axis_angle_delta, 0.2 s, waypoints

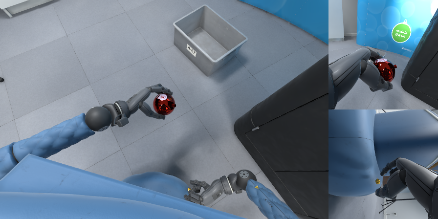R 255 -105 222, 6 78 -63, -89 33 31, 27, tips 17 16 124, 26 76 125, 6 44 75, -13 40 67. L 505 71 437, 11 -80 -59, -99 -2 -16, 71, tips 17 -7 124, 28 -94 125, 6 -95 124, -16 -89 121. Head 15 69. Camera 294 14 968, 35 9 -93, 26 -97 0

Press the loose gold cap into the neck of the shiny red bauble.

right position: 0.0 0.0 -0.6; rotation: 0.53 0.35 -0.78 0.3; gripper: 2.6; thumb: 0.0 0.0 0.0; index: 0.0 0.0 0.0; middle: 0.0 0.0 0.0; ring: 0.0 0.0 0.0
left position: 0.0 0.0 0.0; gripper: 5.6; thumb: 0.4 -3.7 -0.7; index: -0.2 2.5 0.0; middle: 0.0 1.4 -0.1; ring: 0.0 0.0 0.0
head: -0.1 -0.1
